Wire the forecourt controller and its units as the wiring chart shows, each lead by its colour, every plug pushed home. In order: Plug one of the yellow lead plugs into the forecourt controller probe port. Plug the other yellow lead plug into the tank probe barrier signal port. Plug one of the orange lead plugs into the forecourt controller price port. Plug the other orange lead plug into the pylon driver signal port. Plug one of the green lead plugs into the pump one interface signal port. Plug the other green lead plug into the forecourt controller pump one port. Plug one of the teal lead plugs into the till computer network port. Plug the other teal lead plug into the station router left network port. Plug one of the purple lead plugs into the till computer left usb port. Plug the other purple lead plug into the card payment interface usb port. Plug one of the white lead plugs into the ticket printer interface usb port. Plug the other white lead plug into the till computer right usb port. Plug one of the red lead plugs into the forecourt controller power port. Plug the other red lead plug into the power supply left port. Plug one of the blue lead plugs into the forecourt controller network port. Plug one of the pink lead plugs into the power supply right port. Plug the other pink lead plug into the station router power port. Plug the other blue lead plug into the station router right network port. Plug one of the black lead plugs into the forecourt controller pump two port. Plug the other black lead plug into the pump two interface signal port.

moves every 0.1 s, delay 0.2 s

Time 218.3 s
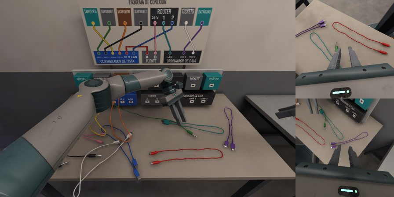C536 R634590342467582547582500557029e663557229 L544625362538582457426500433029e452563338 E500536

B500480500
B499491500
hold
hold
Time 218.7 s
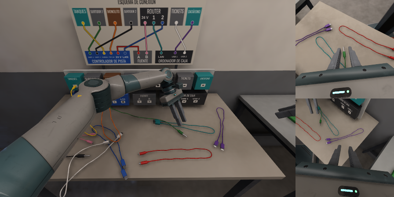C536 R634590342467582547582500557029e663557229 L544625362538582457426499433029e451563338 E500536

hold
hold
hold
R499499499
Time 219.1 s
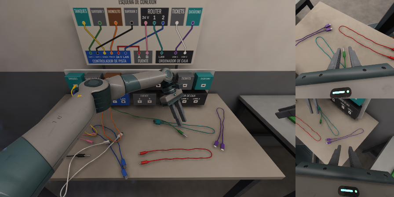C536 R634590342468582547582500557029e664557229 L545625362538582457426500433029e452563339 E500536

hold
hold
hold
L500509500
L501519502
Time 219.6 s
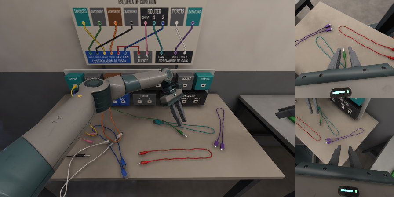C536 R634590342468582547582500557029e664557229 L545625362538582457426500433029e452563339 E500536

L502530504500501500500
L503535505
L502532504
L501527502501501500500
